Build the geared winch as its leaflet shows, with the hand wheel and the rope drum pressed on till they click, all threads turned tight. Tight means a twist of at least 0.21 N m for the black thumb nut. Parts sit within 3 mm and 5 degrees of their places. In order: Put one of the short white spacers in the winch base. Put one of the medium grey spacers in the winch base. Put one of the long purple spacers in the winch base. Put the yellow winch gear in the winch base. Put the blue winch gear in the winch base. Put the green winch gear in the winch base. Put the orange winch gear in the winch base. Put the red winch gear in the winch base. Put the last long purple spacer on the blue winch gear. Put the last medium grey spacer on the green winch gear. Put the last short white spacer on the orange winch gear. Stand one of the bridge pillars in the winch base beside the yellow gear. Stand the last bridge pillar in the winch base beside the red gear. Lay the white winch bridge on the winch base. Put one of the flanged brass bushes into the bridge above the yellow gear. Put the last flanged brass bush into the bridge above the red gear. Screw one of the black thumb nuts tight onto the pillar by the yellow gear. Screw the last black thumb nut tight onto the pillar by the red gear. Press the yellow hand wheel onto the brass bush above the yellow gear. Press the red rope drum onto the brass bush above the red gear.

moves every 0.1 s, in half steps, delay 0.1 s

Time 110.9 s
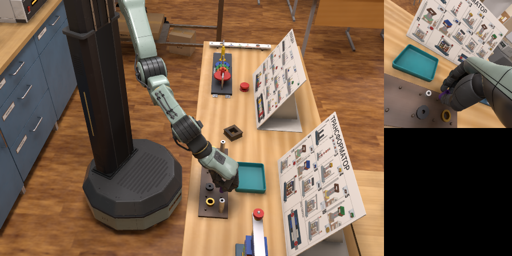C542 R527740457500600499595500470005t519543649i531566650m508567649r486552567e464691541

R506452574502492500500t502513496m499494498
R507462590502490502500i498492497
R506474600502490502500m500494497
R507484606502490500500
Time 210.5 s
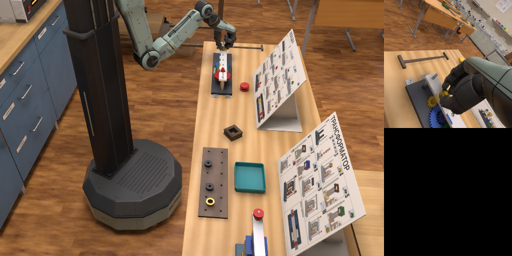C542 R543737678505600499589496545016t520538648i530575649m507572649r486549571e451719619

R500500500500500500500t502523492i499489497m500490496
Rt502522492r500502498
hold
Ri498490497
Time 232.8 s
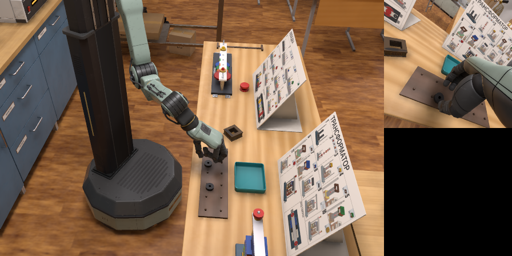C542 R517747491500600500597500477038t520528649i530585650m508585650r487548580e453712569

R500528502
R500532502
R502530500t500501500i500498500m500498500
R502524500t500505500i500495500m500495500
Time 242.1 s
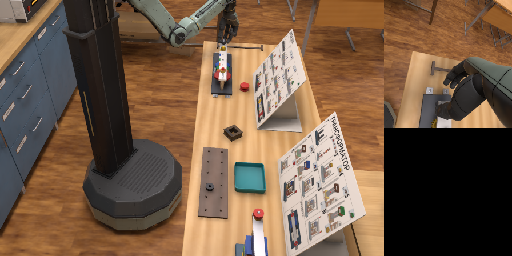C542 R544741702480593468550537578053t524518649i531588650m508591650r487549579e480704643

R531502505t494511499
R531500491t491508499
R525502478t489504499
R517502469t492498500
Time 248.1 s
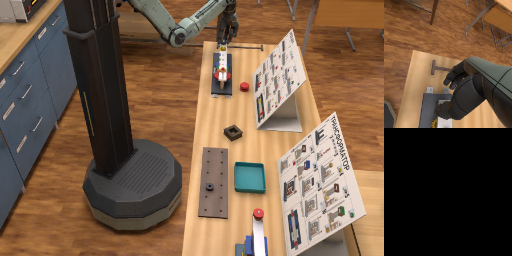C542 R545742702480593468550538578053t526517650i531588650m508588650r487549579e481703644

R530500509t495511499
R532500495t493509499
R532500483t490507499
R524502472t488502499
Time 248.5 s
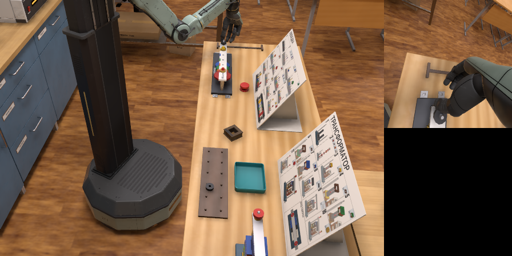C542 R549741703480593468550538578039t529530648i531588650m508588650r487549579e484701645

R513502467t488496500
R497502468t488491501
R485504472t493488502
R477502482t499490501
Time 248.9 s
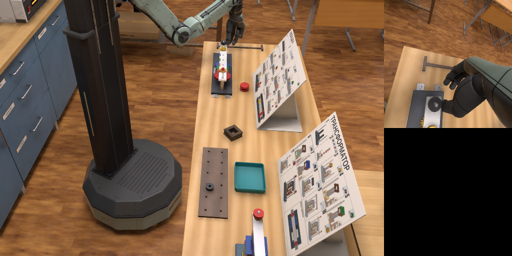C542 R551742696480593469550537578041t513529648i531588650m508588650r487549579e484703641

R472500492t502492501
R480500499t504495500
R490500502t505497501
Rt505500500
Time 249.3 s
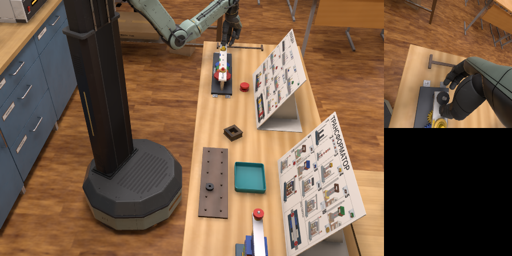C542 R547742695480593469550537578049t515520648i531588650m508588650r487549579e480705640

Rt505502500
Rt505503500
R493498497t505504500
R480498491t505505500
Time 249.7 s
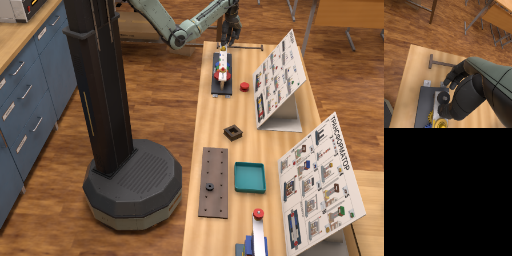C542 R546742694480593468550537578049t518520649i531588650m508588650r487549579e480705640

R478498487507500495500
R486492486518500489500t501503500
R494490487526500486500t498501500
R499490492528500483500t498500500
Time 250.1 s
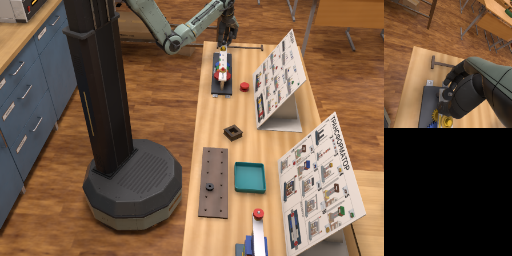C542 R543741693486596477551527582045t522525649i531588650m508588650r487549579e475709635

R499490494528500483500t498503500i500497500m500497500
R497488494528500483500t500504500i500498500m500498500
R499492494520480489500t501515497i499493499m500493498r500500497
R499498496509450494500t500501500i500498500m500498500r500500501
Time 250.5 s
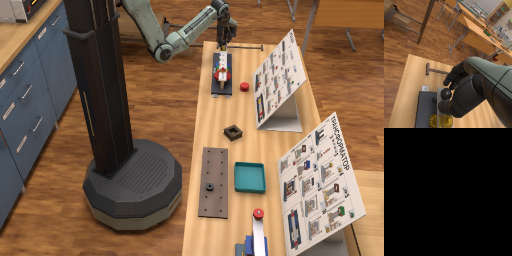C542 R543738692499600499548501588035t520531648i530585650m508585649r487549579e465715625

R502500500502430500500t500507499i500496500m500496500r500500499
R504502501500420502500t499493501i501502500m500502501r500500502
R502500502500416502500
R500498500500414502500t499499501i500498501m500498501
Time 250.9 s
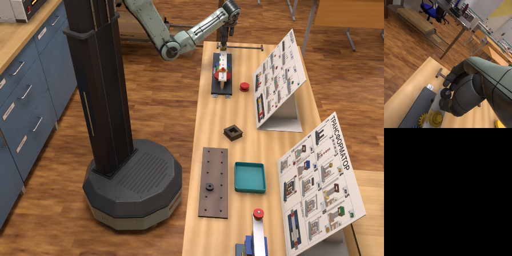C542 R544738692501600500492500600035t520530648i531584649m508584649r487549580e477710628

R500498498500412502500t500503501i500497501
R502500498500420502500i500496500m500495500
R502500500500456502500t500505500i500494500m500494500
R500500502498486500500t499505500i500494500m500495500
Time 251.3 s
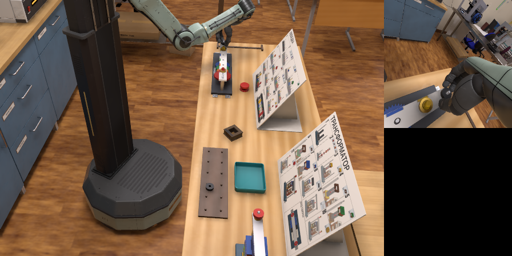C542 R544738692500600501443499582027t520533649i531579650m508579650r487549580e490701634

R498500500498498500500t499505500i500494500m500495500
R498500498500506500500t499500500i500500499m500494500
R500500500500524500500t500504499i499497499m500498499
R500500500500534500500t502517494i498490497m500493496r500500497
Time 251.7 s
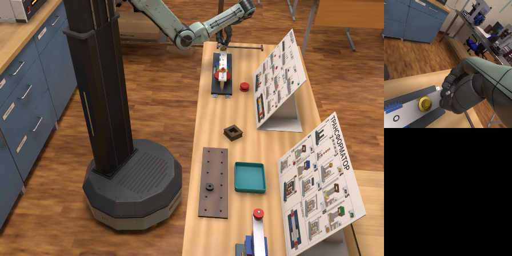C542 R543738692500600500445500584023t519534649i531577650m508575651r487549580e490702634

R500500498500522500500t504530490i498485496m499488494r500500496
Rt505530489i498485495m499487494
Rt506527491i498486496m500488495r500500497
Rt505524492i498487496m500490495r500500497
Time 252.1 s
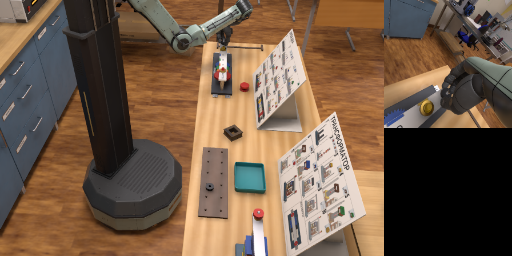C542 R544738692500600500457500590019t518537648i531575650m508574650r487549576e486704632

R500500500500510500500t505524492r500500497
R500500500500544500500r500500497
R500500498500576500500t505526492m500489496r500501497
R498500498500586500500t505526491r500501497
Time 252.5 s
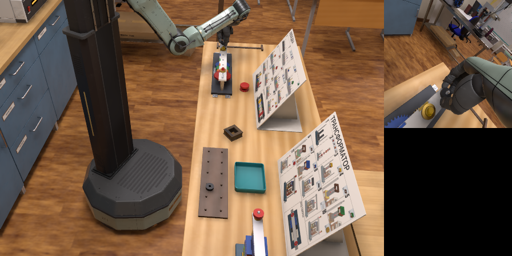C542 R544738692500600500479500598019t519537648i532576650m508574649r487549572e483707630

R498500500500586498500t506530489i497484495m499487495r500501497
R498500500500582498500t506533487i496482494m499485493r500501497
R498500500500576498500r500501498
R498500500500574498500r500502499
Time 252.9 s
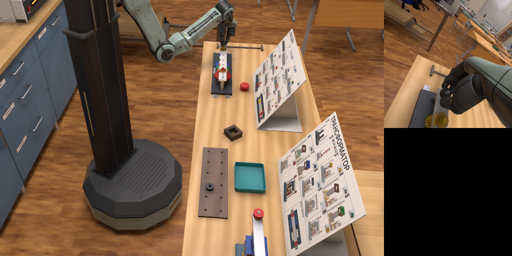C542 R544738692499600500548501588019t519537649i531576650m508574649r487551568e465715625

R500500502500574498500
R500500502500572498500
R500500502500570498500
R500500502500572498500
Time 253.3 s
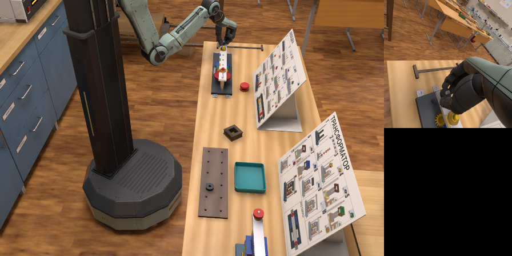C542 R543738692500600501587500550019t519537649i530576650m508573649r487552568e458717625

R500500502498572500500
R502500502498574500500
R502500502498574500500
R502500502498578500500
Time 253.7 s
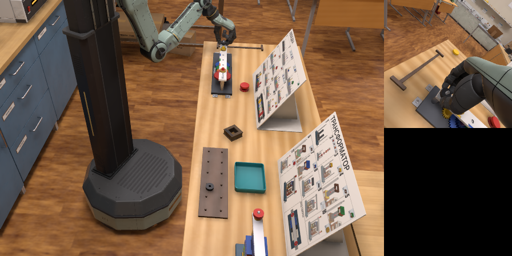C542 R543738692500600501600500496019t519537649i530575650m508573649r487552568e458716632

R502500502498582500500
R502498502498566498500
R502498502498532500500
hold
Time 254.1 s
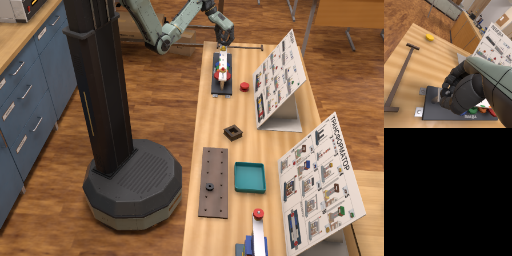C542 R543738692501600501588500453019t519537649i530575650m508573649r487552568e462713640

R504498499498500500500
hold
hold
Rt503518495i499491497m499493497
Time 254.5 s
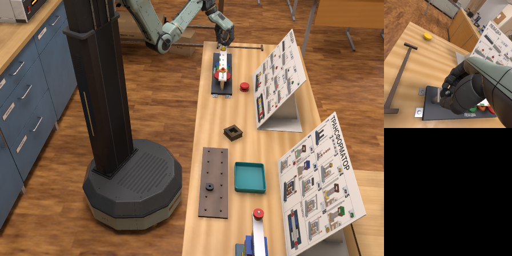C542 R543738692500600500588500452019t519536649i530575650m508573649r487552568e462712641

R502496500t501500500i500499500m500499500
Rt500499500i500501500m500501500
hold
Rt500501500i500501500m500501500
R500502500500494500500t500501500i500502500m500501500
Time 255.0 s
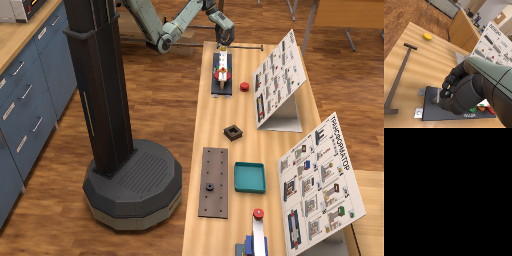C542 R543738692500600500588500452024t519533649i531576650m508574650r487552568e463712641

R500502500500464500500t500497499i500505500m500505500r500500501
R502500500500432500500t501494499i500508500m500509500r500498505
R500500498500422500500t501493499m500510500r500499506
R498500498500424500500t501496500i500503500m500505500r500499506
